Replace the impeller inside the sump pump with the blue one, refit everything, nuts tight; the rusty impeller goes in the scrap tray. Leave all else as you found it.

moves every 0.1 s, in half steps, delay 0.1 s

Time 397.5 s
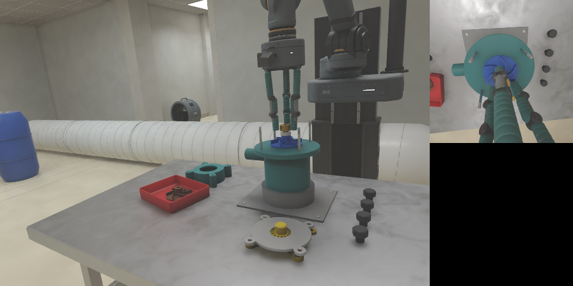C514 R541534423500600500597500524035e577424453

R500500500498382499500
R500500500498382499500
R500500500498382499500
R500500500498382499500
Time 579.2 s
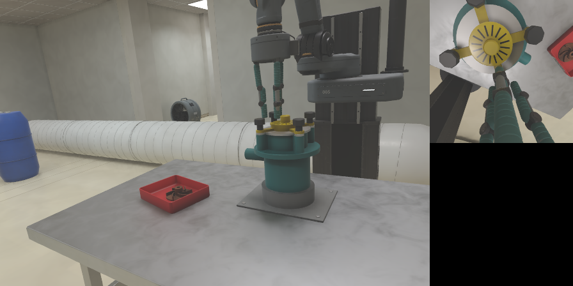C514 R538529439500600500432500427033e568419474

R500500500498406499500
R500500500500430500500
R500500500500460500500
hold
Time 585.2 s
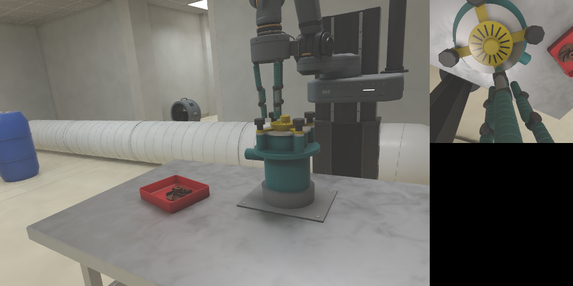C514 R537529439500600500432500426033e568419474

R499500502498406499500
R499500502500430500500
R500500500500462500500
R501500498
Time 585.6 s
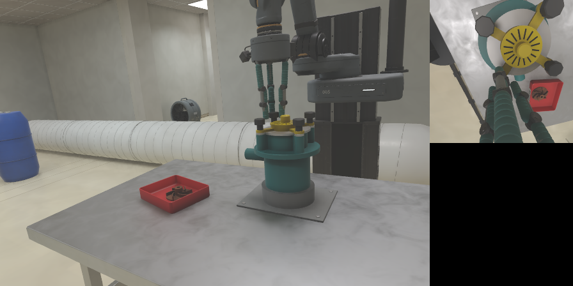C514 R537529440500600500497500400033e566419476

hold
hold
R500500500500506500483
R500500500500520500500
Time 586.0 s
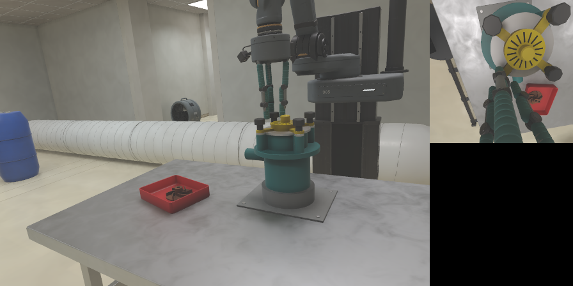C514 R538529439500600500502500400033e566419477

R500500500500558500500
R500500500500596500500
R500500500502614501500
R500500500502618501500
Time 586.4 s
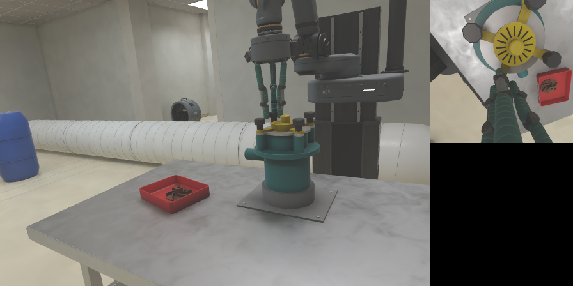C514 R538529439500600500462500408026e567419476

R500500500500618500500
R500500500500616500500e515498483
R500500500500618500500
R500500500502618501500
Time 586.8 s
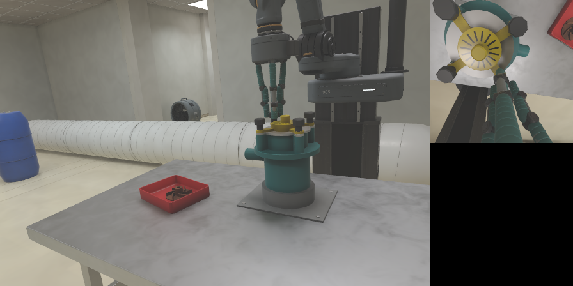C514 R538529439500600500404500471025e570418473

R500500500502616501500
R498500499502616501500
R498500499502618501500
R500500500502618501500
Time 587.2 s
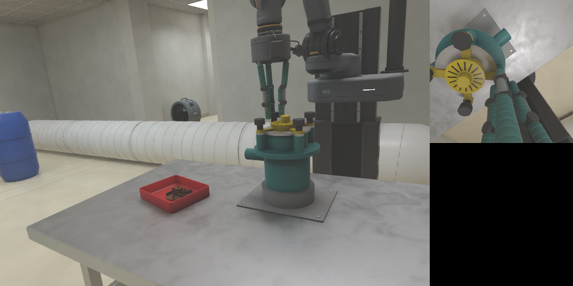C514 R538529439500600500417500556025e572418470

R500500500502616501500
R500500500502616501500
R500500500502618501500
R500500500503618499500
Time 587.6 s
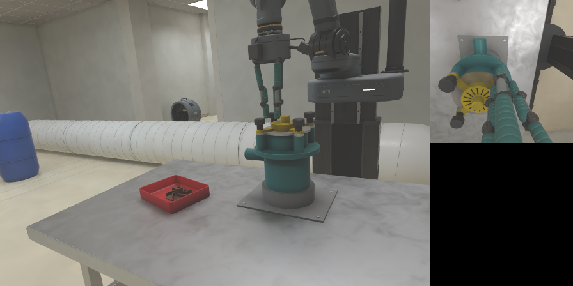C514 R538529439500600499491501600025e575419468

R500500500503618499500
R500500500503616499500
R500500500502616501500
R500500500502616501500
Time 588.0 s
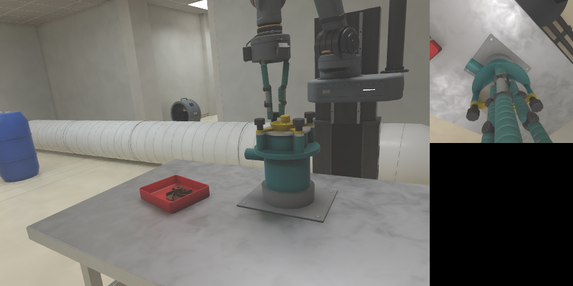C514 R538529439500600500572500569025e577419465

R500498500503616499500
R500498500503614499500
R502498501502596501500
R502498501502572501500
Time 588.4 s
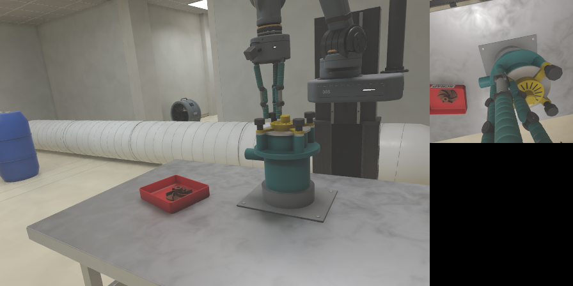C514 R537529439500600500599500490025e578420463

R502498501500540500500
R500498500500514500500
hold
hold
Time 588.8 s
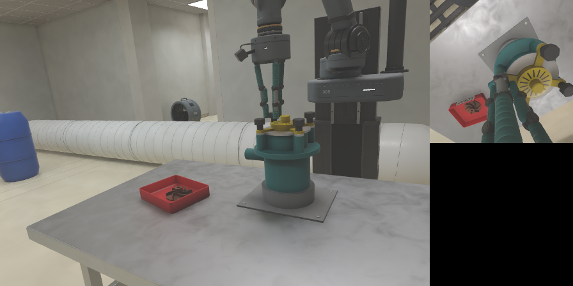C514 R537529439500600500591500457025e579421463

hold
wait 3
R503498499501524498500
R503498499501550498500
R501498498500580500500
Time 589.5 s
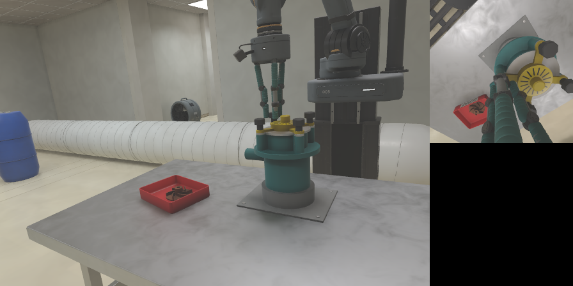C514 R537529440500600500585500447025e579421463

R501498498500596500500
R501498498500566500500
R498498499500528500500
hold
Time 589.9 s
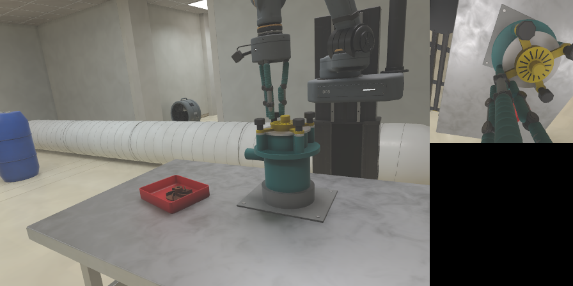C514 R538529439500600500550500414025e580421462

hold
R500498500500506500540
R500498500500506500540
R500498500500504500540
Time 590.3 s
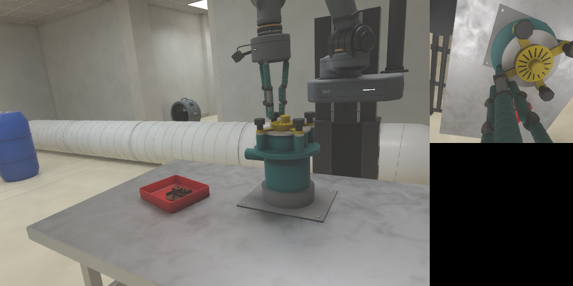C514 R538529439500600500548500412030e580421462

R500500500500502500540
R500500500500502500540
R500498500500498500540
R500486500500484500540
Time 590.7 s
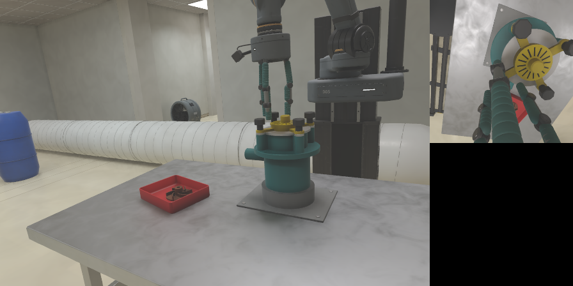C514 R538529439500600500547500411063e580421462

R502468501500468500533
R504444504500452500500
R509426513500442500500
R521416526500438500500
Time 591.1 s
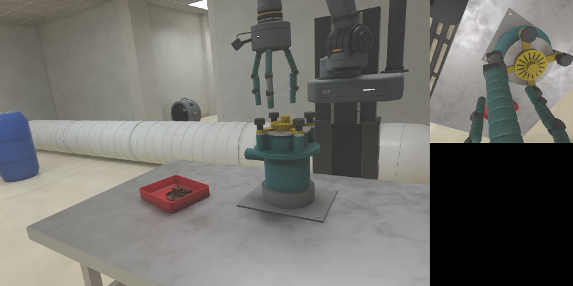C514 R538520440500600500569500428099e584419464

R530414537501436498500
R539426548501438498500
R539444551501438498500
R536472545501438498500
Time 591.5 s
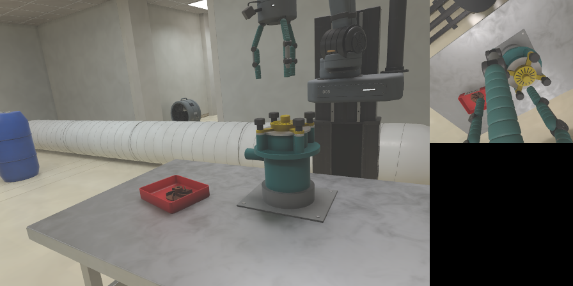C514 R545502449499600500595501468100e595415474

R527494531502440496500
R516508517502452496500
R505512507501466498500
R503510504501482498500
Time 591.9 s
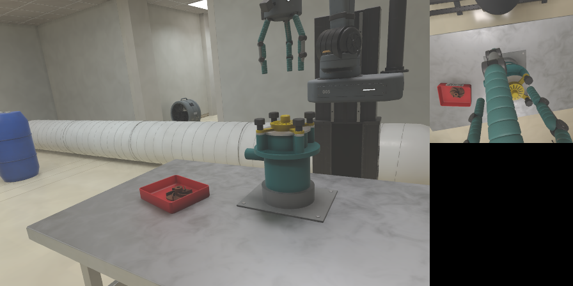C514 R550501455500600500600500508100e602415480

hold
hold
hold
R500500500500500500500
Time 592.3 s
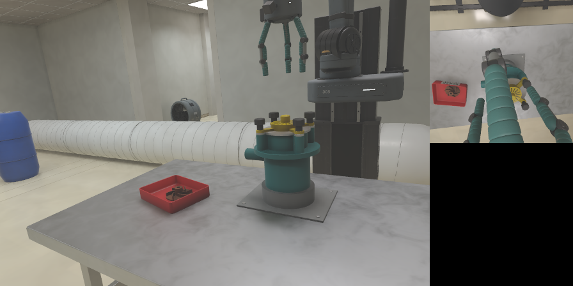C514 R550502455500600500599500513100e602415480

hold
hold
hold
hold
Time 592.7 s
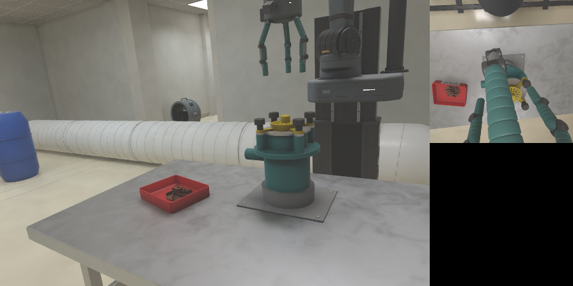C514 R550502455500600500599500513100e602415480

hold
hold
hold
hold
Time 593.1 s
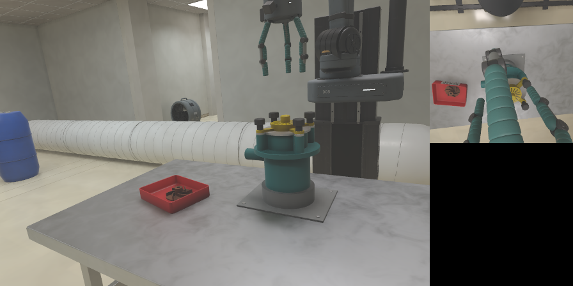C514 R550502455500600500599500513100e602415480

done
